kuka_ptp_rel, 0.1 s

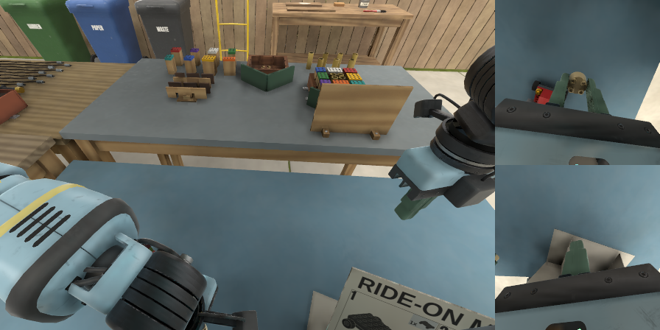R joints 133 69 -88 135 105 -97 -117, 355 -282 1002, 0 0 -100, 8 -100 0, 0. L joints 121 20 -109 140 77 -76 5, 263 68 841, 0 -1 -100, -90 43 0, 30. Torso joints 392. Base. Head -7 46. Camera 200 -9 1297, 69 -8 -72, -12 -99 0

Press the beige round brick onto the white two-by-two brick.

R: PTP_REL {A1 0.40, A2 -0.05, A3 0.27, A4 -0.06, A5 0.39, A6 -0.27, A7 0.06}
R: GRIP(0.9)
L: PTP_REL {A1 1.74, A2 4.49, A3 1.52, A4 -0.54, A5 2.91, A6 -1.15, A7 5.37}
L: GRIP(0.0)
SET_torso({t1 -2.3})
